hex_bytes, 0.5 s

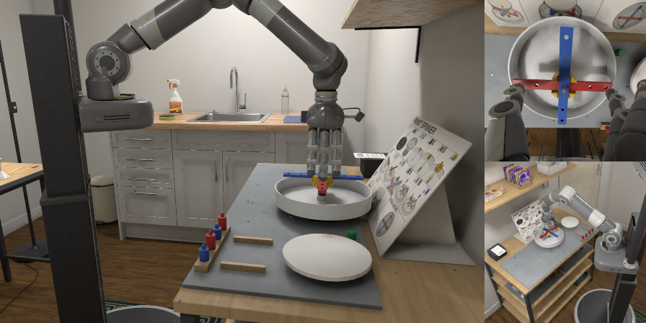R 223 270 981, 0 100 -3, -21 -3 -98, 152, tips 0 -90 177, 30 125 157, 0 90 178, -30 124 157. Base. Camera 416, 0 25 97, 100 2 0

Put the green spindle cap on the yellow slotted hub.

7FB80C7A47ED80D81D24D8008C07F68008008008007327F7800800800800800800
